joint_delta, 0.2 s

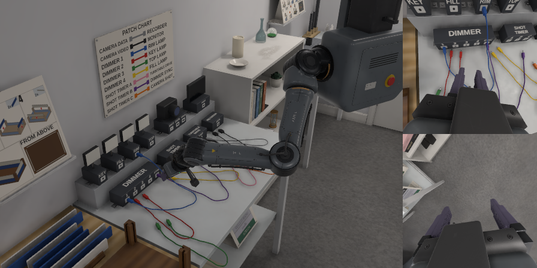R joints 83 69 -102 88 -71 -2 109, 448 -490 176, 0 0 -100, 0 -100 0, 94. L joints -44 30 64 94 -61 -11 42, 219 696 158, 63 13 -76, 20 -98 -1, 26. Torso joints 538. Base. Camera -1008 1194 1126, 76 -40 -51, -47 -88 0

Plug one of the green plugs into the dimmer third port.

R500500500500500500500500 L451518536429463595421500 B500500500
